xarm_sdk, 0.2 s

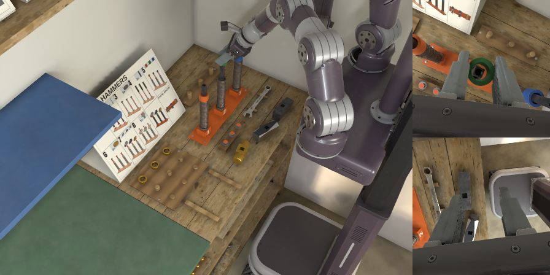R 257 -282 256, 0 -16 -99, -100 -8 1, 46. L 531 -87 302, 57 15 -81, 25 -97 0, 32. Base. Camera -85 1026 1452, 32 -53 -79, -85 -53 1
right.set_servo_cartesian([256.9, -282.5, 255.8, 179.3, -9.3, -85.3])
right.set_gripper_position(415)
left.set_servo_cartesian([530.5, -86.9, 302.4, 179.9, -36.0, 14.8])
left.set_gripper_position(290)
base.move(0.0, 0.0, 0.0)

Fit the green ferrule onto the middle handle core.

right.set_servo_cartesian([256.9, -282.2, 255.9, 179.3, -9.3, -85.3])
left.set_servo_cartesian([531.3, -87.2, 293.1, 179.8, -36.0, 14.8])
left.set_gripper_position(199)
base.move(0.1, -0.1, 0.0)
